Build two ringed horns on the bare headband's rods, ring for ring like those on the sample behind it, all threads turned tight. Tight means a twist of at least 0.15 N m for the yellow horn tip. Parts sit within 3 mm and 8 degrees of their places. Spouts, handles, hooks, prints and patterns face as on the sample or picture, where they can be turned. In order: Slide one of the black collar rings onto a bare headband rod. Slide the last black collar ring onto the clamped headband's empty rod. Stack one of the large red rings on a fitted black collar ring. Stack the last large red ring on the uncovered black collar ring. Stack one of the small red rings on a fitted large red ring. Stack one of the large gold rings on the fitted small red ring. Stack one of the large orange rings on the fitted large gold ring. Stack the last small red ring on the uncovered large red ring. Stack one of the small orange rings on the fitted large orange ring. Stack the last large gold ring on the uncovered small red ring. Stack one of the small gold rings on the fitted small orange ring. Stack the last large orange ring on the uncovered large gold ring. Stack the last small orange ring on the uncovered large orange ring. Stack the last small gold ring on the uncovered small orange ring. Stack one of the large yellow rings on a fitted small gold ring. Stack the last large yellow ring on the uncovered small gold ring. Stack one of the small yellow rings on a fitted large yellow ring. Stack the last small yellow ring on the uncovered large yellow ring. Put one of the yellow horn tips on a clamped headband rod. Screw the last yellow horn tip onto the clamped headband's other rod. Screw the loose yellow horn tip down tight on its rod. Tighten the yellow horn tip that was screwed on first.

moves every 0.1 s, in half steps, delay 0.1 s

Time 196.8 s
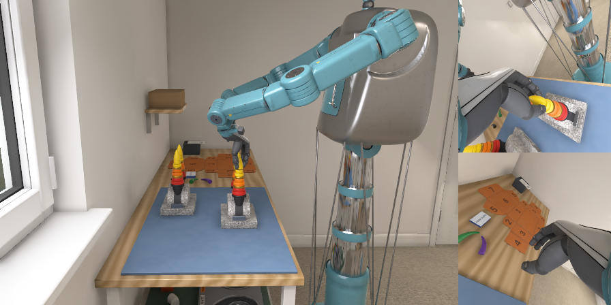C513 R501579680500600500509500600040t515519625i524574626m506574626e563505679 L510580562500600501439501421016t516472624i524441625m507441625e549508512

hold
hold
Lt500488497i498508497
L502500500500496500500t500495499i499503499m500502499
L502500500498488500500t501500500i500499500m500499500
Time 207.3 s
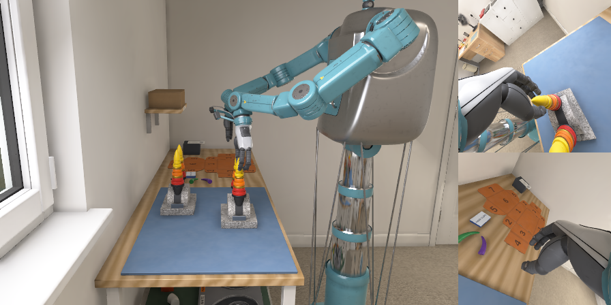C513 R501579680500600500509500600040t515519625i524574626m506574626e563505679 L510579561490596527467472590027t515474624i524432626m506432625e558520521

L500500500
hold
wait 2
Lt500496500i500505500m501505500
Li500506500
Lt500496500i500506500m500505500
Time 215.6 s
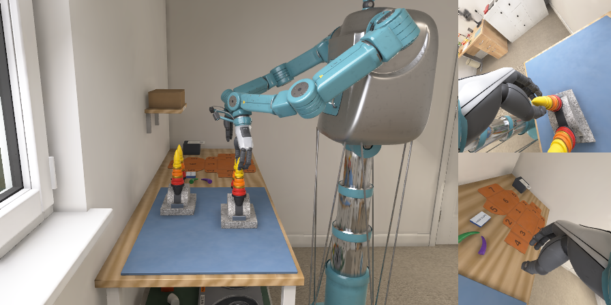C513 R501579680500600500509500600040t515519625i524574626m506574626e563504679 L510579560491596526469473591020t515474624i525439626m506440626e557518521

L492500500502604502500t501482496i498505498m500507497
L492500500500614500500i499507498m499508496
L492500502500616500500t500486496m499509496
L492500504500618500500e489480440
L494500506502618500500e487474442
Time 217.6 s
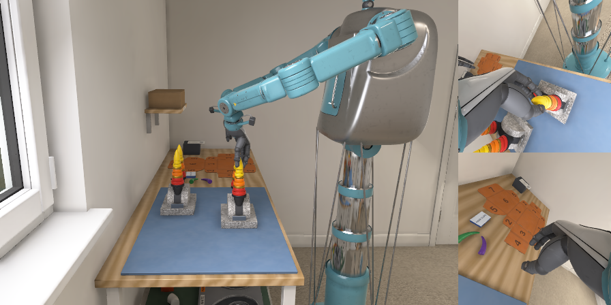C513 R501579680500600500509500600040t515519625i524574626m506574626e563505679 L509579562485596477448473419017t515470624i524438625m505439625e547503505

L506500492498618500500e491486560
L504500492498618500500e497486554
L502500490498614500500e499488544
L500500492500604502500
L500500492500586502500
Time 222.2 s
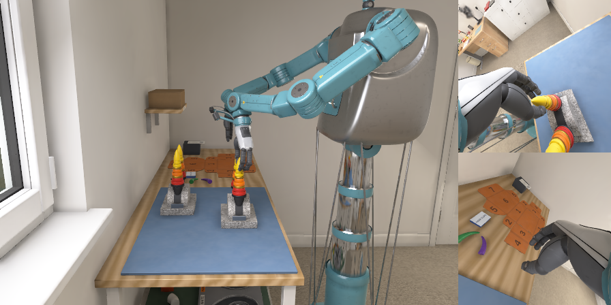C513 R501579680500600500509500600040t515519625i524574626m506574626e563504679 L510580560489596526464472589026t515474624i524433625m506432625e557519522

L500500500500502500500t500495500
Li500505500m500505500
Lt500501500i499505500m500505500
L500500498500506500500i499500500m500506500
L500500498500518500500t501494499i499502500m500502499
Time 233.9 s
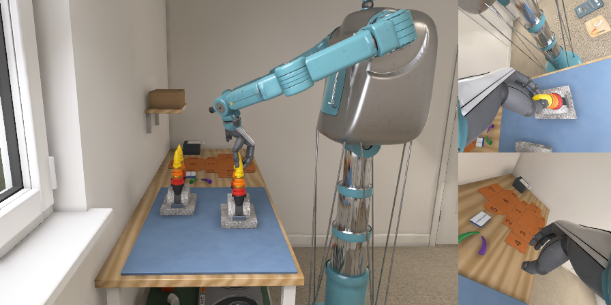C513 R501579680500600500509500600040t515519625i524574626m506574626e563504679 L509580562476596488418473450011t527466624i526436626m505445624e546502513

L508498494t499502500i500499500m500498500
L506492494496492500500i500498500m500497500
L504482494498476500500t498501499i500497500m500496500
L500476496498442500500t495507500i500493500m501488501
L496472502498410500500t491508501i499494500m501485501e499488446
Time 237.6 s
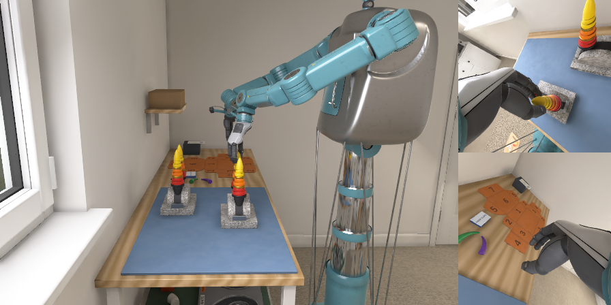C513 R501579680500600500509500600040t515519625i524574626m506574626e563504679 L509580583513596525545472585020t515473625i524437626m507439626e553510534

L498500504500560500500t502473491i498515495m499511495
L496500504500588500500t502473490i497516494m500513494e483492450
L496500504502604500500t502470488i496517494m500515493
L498500506502608500500t503467486i496518493m499517492
L498500508500608500500t503466484i496519492m499517491
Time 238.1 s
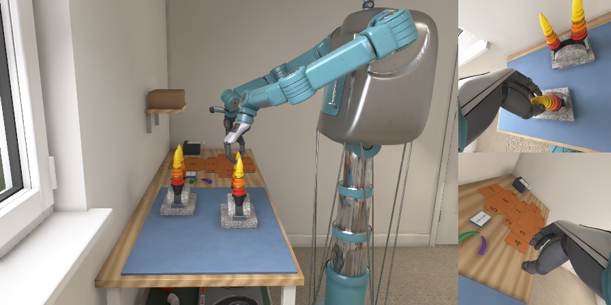C513 R501579680500600500509500600040t515519625i524574626m506574626e563505679 L509580584524596513584473546016t516470624i525439626m506438625e550509525

L500500508500608500500e486480464
L500500506502608500500t501466484e486476468
L502500508502606498500
L502500508500600498500t498467485
L504500508500592500500
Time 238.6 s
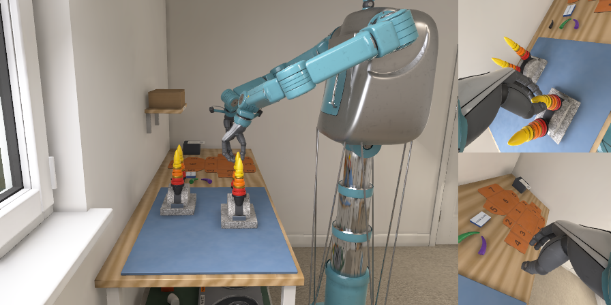C513 R501579680500600500509500600040t515519625i524574626m506574626e562504679 L508580584524596488587473458015t520469624i525438626m505439625e547504516

L506500508502580500500
L508500506502570498500t493467485i496521492m500513493
L508500506500556498500
L508500504500544498500t489467485m500511494
L508500504500526498500
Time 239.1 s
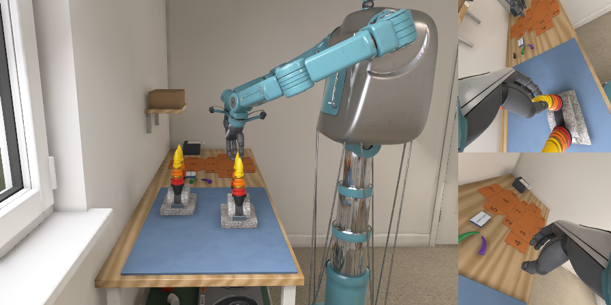C513 R501579680500600500509500600040t515519625i524574626m506574626e562504679 L508580584511596476542474413013t525469624i525438626m505443624e547503516

hold
Lt486468485
hold
hold
L506500502498508496500t484468485
L506500502498514496500
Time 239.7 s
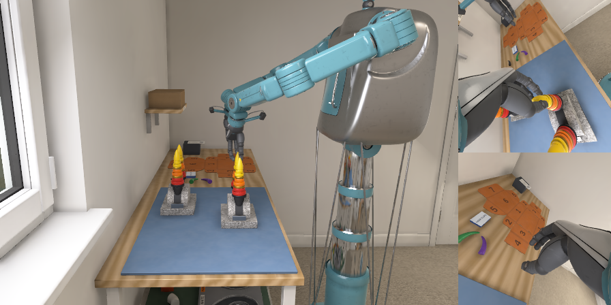C513 R501579680500600500509500600040t515519625i524574626m506574626e563504679 L508580584507597475532474409012t525468624i526438626m504443623e547503517

L506500504498518498500t483468484
L506500504500518498500
L506500504500512498500
hold
hold
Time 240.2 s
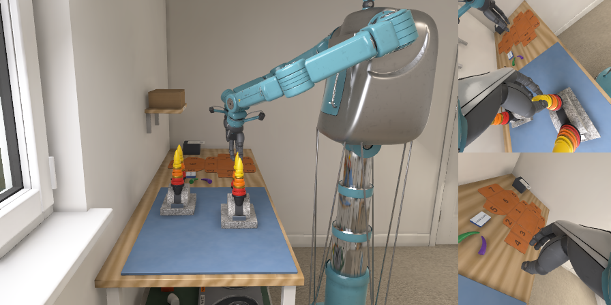C513 R501579680500600500509500600040t515519625i524574626m506574626e563504679 L508580584504597474522474406011t525467624i526438626m504443624e547504518

L506500504498502496500t490484494i497511496m501506497
Lt500501500i500501500m500501500
Li500499500m500499500
L506498502t499501500i500498500m500497500
L506482500t498501500i500498500m500496500
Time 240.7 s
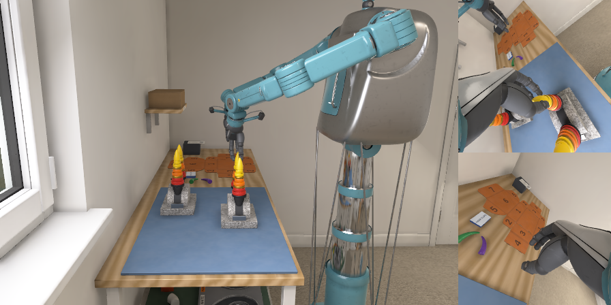C513 R501579680500600500509500600040t515519625i524574626m506574626e563504679 L508580585505596474521473406014t527469624i526437626m503443624e547503518

L506462500t499502500i500497500m500496500e488476486
L504436488t496508500i499492499m501490500e482462468
L506424472t493513500i499488499m501485501e483456448
L513440442500496500500t492514501i498487500m502484502
L523470414500494500500i499492500m502489501
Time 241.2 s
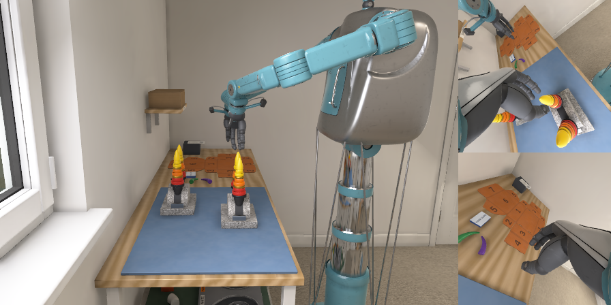C513 R501579680500600500509500600040t515519625i524574626m506574626e563504679 L510566581505596474521473406035t521478624i525426625m504429624e544497512

L529486396500494498500t496505500
L529490394500494498500
L529492396498494498500
L529492398498494498500e535482408
L527490400500494498500e541478410
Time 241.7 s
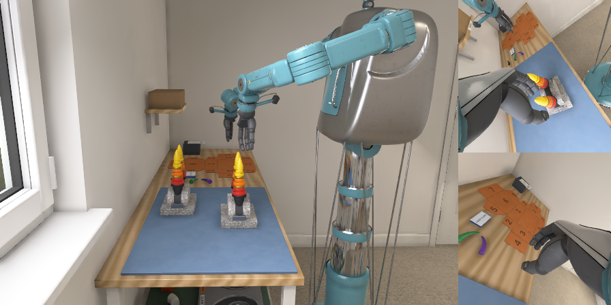C513 R501579680500600500509500600040t515519625i524574626m506574626e563504679 L517562555507596474526473407049t516485624i524421625m506421625e549493485

L527490404500494500500
L523494422
L515496448498496498500
L506498476
hold
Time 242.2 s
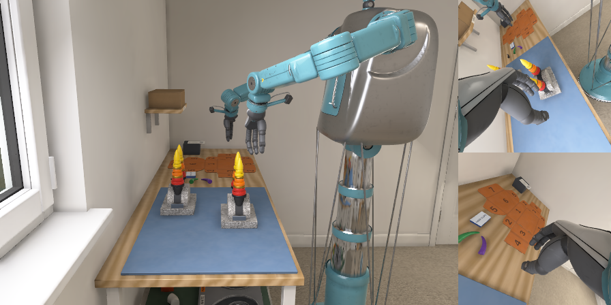C513 R501579680500600500509500600040t515519625i524574626m506574626e563505679 L523561535508596474530473408049t516485624i524421625m506421625e559489466

L500500498500500500500
hold
hold
hold
hold
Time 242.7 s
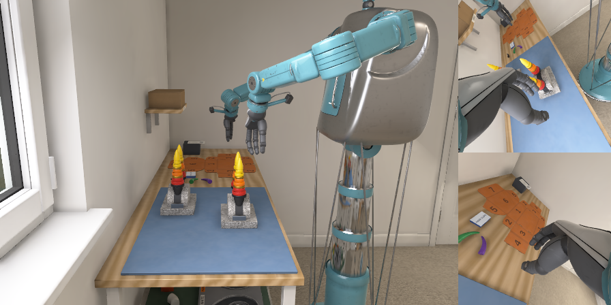C513 R501579680500600500509500600040t515519625i524574626m506574626e563505679 L523560535508596474530473409049t516485624i524421625m506421625e560489465

hold
hold
hold
hold
hold
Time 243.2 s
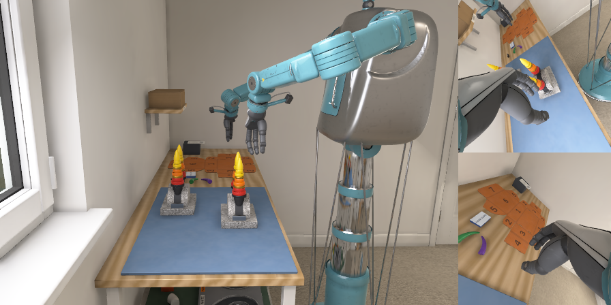C513 R501579680500600500509500600040t515519625i524574626m506574626e563505679 L523560535508596474530473409049t516485624i524421625m506421625e560489465

done
